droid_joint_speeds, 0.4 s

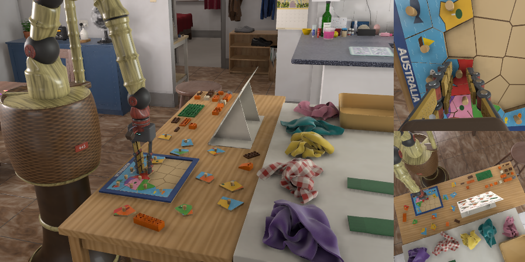R joints -12 21 49 97 -1 14 -96, 467 89 32, 0 0 -100, 95 32 -1, 25. Torso joints 307. Base. Camera 1470 -808 725, -59 71 -38, 78 63 -3

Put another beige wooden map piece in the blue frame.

[0.00, -0.08, -0.03, 0.06, 0.00, 0.05, 0.00, 0.81, 0.000, 0.000, 0.000, 0.000]
